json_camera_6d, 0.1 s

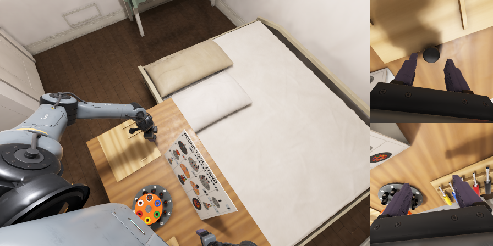R 77 527 698, -24 41 88, 27 90 -35, 80. L -202 75 987, 0 37 93, -3 -93 37, 54. Base. Camera 1012, 0 -36 -93
{"right": {"position": [0.077, 0.527, 0.698], "rotation": [0.933, -0.152, 0.327, 0.268, 0.899, -0.347], "gripper": 0.080}, "left": {"position": [-0.202, 0.075, 0.987], "rotation": [-1.000, 0.023, -0.013, -0.026, -0.929, 0.368], "gripper": 0.054}, "base": [0.000, 0.000, 0.000]}

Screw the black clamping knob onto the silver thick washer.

{"right": {"position": [0.077, 0.527, 0.697], "rotation": [0.933, -0.152, 0.327, 0.268, 0.899, -0.347], "gripper": 0.080}, "left": {"position": [-0.202, 0.082, 1.004], "rotation": [-0.999, 0.031, -0.016, -0.034, -0.932, 0.360], "gripper": 0.054}, "base": [0.000, 0.000, 0.000]}
